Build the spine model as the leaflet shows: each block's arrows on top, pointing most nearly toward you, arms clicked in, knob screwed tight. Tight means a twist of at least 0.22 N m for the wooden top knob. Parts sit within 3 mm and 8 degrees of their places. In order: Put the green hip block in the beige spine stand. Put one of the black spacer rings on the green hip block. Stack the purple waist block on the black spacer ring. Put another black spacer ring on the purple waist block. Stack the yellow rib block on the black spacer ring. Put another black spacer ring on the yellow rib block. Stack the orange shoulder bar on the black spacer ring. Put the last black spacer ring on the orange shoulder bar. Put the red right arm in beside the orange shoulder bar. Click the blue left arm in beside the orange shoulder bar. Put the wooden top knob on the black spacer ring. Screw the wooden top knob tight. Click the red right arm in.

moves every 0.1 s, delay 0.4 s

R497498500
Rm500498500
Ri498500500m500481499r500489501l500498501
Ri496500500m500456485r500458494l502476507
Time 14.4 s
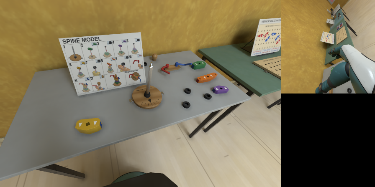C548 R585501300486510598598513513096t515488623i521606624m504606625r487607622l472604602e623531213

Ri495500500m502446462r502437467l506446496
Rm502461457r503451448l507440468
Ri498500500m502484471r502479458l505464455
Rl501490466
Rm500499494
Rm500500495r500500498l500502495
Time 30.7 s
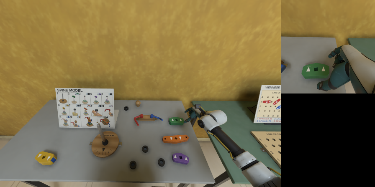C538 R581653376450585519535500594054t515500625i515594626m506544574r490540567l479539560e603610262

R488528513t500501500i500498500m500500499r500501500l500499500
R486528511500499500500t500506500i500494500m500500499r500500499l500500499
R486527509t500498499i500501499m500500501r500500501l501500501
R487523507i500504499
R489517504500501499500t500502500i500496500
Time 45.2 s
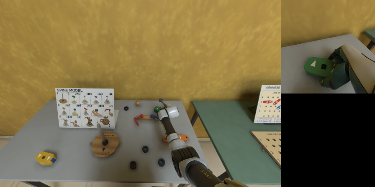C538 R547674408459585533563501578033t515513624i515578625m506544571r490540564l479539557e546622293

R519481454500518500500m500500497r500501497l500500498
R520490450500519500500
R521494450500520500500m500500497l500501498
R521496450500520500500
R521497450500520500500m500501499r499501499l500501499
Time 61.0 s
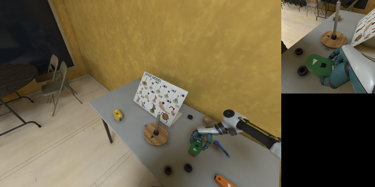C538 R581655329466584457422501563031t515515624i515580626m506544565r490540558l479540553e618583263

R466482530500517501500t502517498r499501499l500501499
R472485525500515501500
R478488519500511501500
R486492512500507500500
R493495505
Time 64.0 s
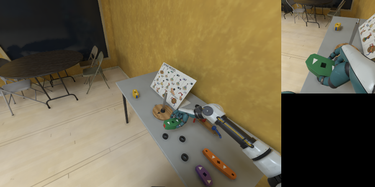C538 R554641354448582477459500591032t517516625i515580626m506545562r490543556l478542551e610599266

hold
hold
R495492500500504500500
R490484499500509499500
R485476499500514499500
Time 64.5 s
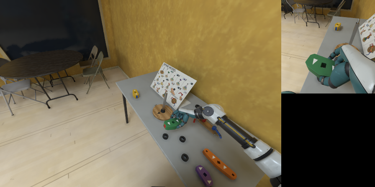C538 R554641354448582477459500591032t516516625i515580626m506545562r490543556l478542551e611598266

R481472498500517499500
R478470498500518500500
R477468499501519500500
R478468501501520500500
R479467505500520500500
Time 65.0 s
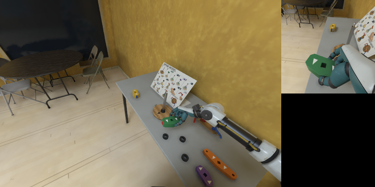C538 R550634354446583484472501596032t516516625i515580626m506545562r490543556l478542551e614594264

R482469511500520500500
R485471517500519499500
R489475523500519499500
R493479528500519499500
R498485532499520499500
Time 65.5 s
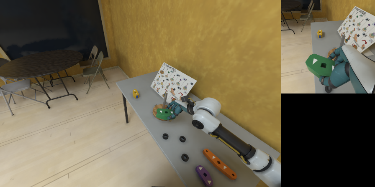C538 R540619356444583503506500600032t516516625i515580626m506545562r490543556l478542551e610601263

R502490533499520499500
R506493533499520499500
R508496533500519499500
R509497533500519498500
R510499534500520498500
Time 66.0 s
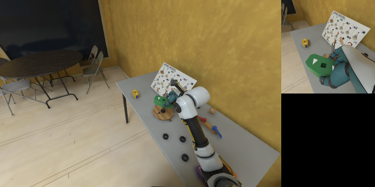C538 R538609369449583522539500592032t516516625i515580626m506545562r490543556l478542551e572625279

R510499534500520499500
R510500534500520499500
R510500533500519499500
R509500532499519499500
R508500528500517499500
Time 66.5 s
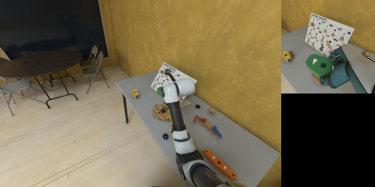C538 R543608387460584537568500573032t516516625i515580626m506545562r490543556l478542551e550623291

R506501523500514499500
R505503516500510499500
R502504509500507499500
R500503503500504499500
hold
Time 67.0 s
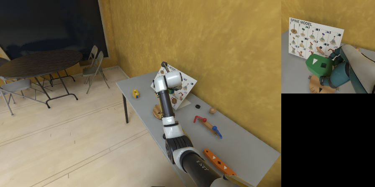C538 R549608403474584547588500548032t516516625i515580626m506545562r490543556l478542551e540615301

R500498499t500516497
hold
hold
hold
hold
R500497497
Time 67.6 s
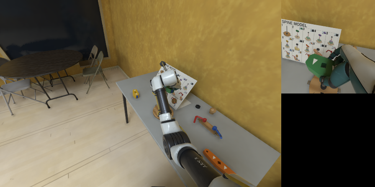C538 R550610407479585549592500540032t515516624i515580626m506545562r490543556l478542551e537612304

hold
hold
hold
R498504497500501500500
R498510496
R498515496500501500500
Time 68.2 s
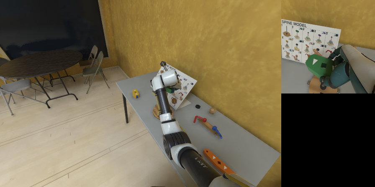C538 R551610407479585549592500540032t515516624i515580626m506545562r490543556l478542551e538612304

R499515497
R499514498
R499510499
R499507499
R499506498
hold
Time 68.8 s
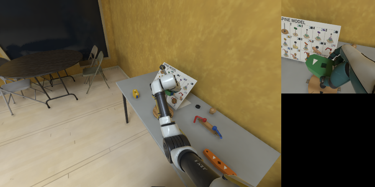C538 R550616406480585549592500539032t515516624i515580626m506545562r490543556l478542551e538614302

R499501498
hold
hold
R499514499
R499529499
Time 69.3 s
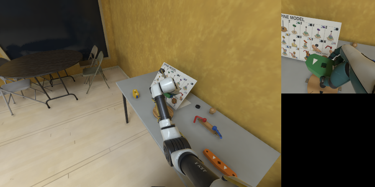C538 R550620406480585549592499539032t515516624i515580626m506545562r490543556l478542551e538616300

R499541499
R498543498
R498545498
R499545498
R499545498
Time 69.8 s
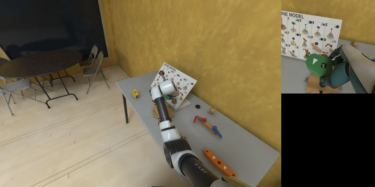C538 R550626406480585549592499539032t515516624i515580626m506545562r490543556l478542551e538618298

R499543498
R499536498t502516498
R498529498
R498518498
R498511498
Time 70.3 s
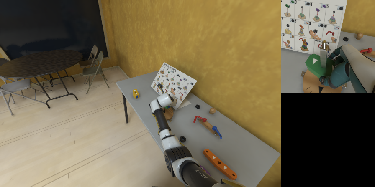C538 R550649406480585549592500539032t515516624i515581626m506545562r490543556l478542551e539622293

R499505498
R499502499t501512498i501487498
Rt500504500i500496500
R499498499500499500500t500499500i500501500
Rt500497500i500503500
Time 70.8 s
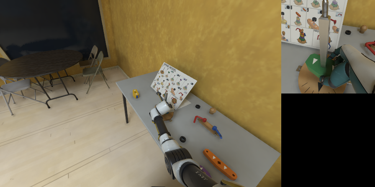C538 R550663406480585549592500539031t516517625i515581626m506545562r490543556l478542551e539623292

Rt500495500i500504500
R499497499t500489500i500508500m500499505r500498504l501498504
Rt499492500i500505500m500499506r500499504l500499503
Ri500501500m500501507r500498507l501498506
R501492495t500497500i500500499m500500506l500499503
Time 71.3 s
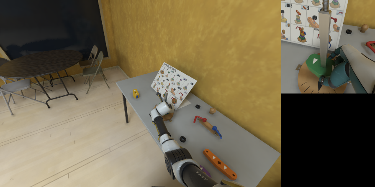C538 R550664406479585548592500540034t516515625i515584626m506545562r490543556l478542551e539623292

R503481488i500501500m500500505r500499505l500500503
R507475479500497500500t500501500i500499500m500499504l501500503
R509476471500490500500t500507500i500494501m500500501r500500501l501500502
R510482465501484500500t500503500i500496500m500500501r500500501l501499502
R509489462501481501500i500499500
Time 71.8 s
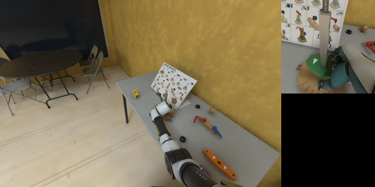C538 R550664406479585548592500540047t515505625i515589625m506544571r490540563l478539556e539623291

R508494461501480501500t500506500i500493500m500500499r500500499l500500499
R507496461501479501500t500502500i500498500m500500499r500501500l500501500
R507498461501479501500t500508499i501492499m500500498r500501498l500501499
R507500461501479501500t500497500i500504500m500500501r500500501l500500501
R507501461500480501500
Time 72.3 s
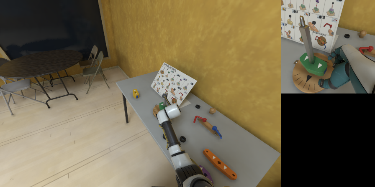C538 R554654391470584545583500556042t515508625i515586626m506544574r490540566l479539560e551632277

R507502461500480501500
R506503461500480502500
R505504463500480502500
R504505466500481502500
R502506471500484501500
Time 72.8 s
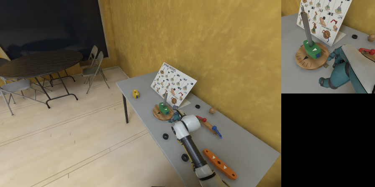C538 R557654372456584532558499582039t515510625i515584626m506544574r490540566l478539559e576631257

R499507480500487501500
R496508490500491501500
R495507497500494501500
hold
hold
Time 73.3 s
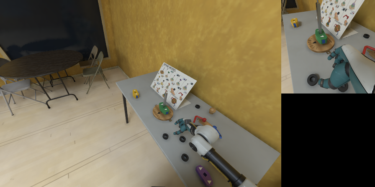C538 R559657353446582516528500596041t515508625i515585626m506544574r490540566l478539560e602614244

hold
hold
hold
R499499501
hold
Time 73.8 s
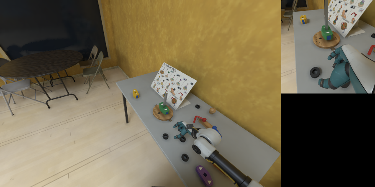C538 R558660350443582511519500598041t515508625i515585626m506544574r490540566l478539560e604612244

R499499501
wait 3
R491511502t500503500i500497500
R483523504500499499500
R477531505
R477531505t500503500i500498500r500500499
R480528504t500501500
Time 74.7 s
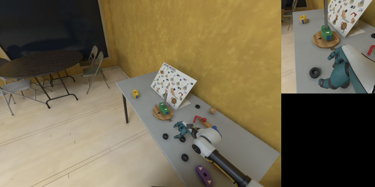C538 R558660350443582511519500598041t515508625i515585626m506544574r490540566l478539560e604612244

R483522503t500502499i500496499m500500499l500500499
R490513502t500503500m500500501l501500500
R495504501t500511500i500488500m500500501
Rt499511500i500489500r500500501
Rt499511500i500495500
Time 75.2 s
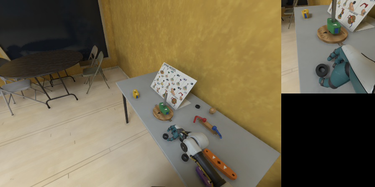C538 R549674353444582510518500598036t515512625i515582626m506544574r490540566l478539560e584628244

Rt499500500i500499500m500500499
Rt499503499i501494499r500500499l500500499
Rt499507498i501489498m500500497r500500497l500500497
R500493499t499510497i501487497m500500497
R500480499t499511498i501490498m500500497r500500497l501500497
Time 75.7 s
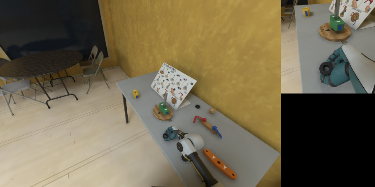C538 R546677353444582510518500598022t516521625i515572626m506544575r490540566l479539560e579631245

R499463502m500500497r500500497
R499451506t500507499i500494499m500500497r500500497l500500498
R500445510t500505499i500495499m500500497r500500497l500500498
R500443514t501506499i501494499m500500497r500501498l500501498
R500442516t501508499i501492499m500500497r500501498
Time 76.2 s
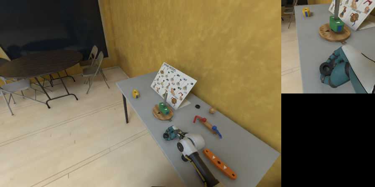C538 R546675353444582510518500598021t516521624i515569625m506544571r490540563l479539557e581630244

R500443517500501501500t501509499l500501499
R500443519t500506499i500495499m500501498r500501499l500501499
R500445521500500500500i501494499m500501500
R500448526t500505499m500500501
R501451532i501494499r499501501l500500501
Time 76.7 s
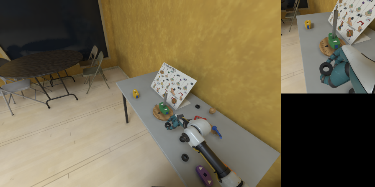C538 R547649358444582511519500598022t516520624i515570625m506544566r490540559l479540553e592622252

R502458540
R503467546
R503478552
R503488555500501500500
R503496553t500508499i500493498
